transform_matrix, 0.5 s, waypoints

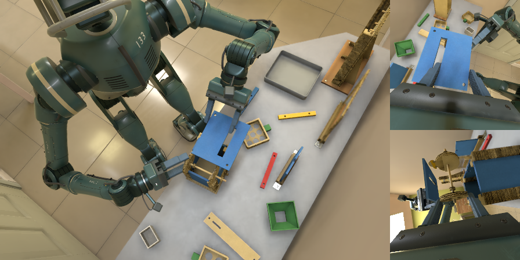R 426 -49 197, 19 97 -13, 7 -14 -99, 61. L 423 94 272, 28 -61 -74, -91 -41 -1, 67. Base. Camera 678 -85 1045, -34 14 -93, 62 78 -11
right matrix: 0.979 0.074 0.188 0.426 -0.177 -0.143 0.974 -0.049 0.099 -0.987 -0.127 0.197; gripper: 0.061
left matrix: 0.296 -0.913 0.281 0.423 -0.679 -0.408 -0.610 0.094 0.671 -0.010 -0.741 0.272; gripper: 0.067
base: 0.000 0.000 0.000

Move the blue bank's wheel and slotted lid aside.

right matrix: 0.979 0.073 0.190 0.463 -0.178 -0.143 0.973 -0.071 0.099 -0.987 -0.127 0.197; gripper: 0.054
left matrix: 0.297 -0.913 0.281 0.422 -0.679 -0.408 -0.610 0.094 0.671 -0.010 -0.741 0.208; gripper: 0.066
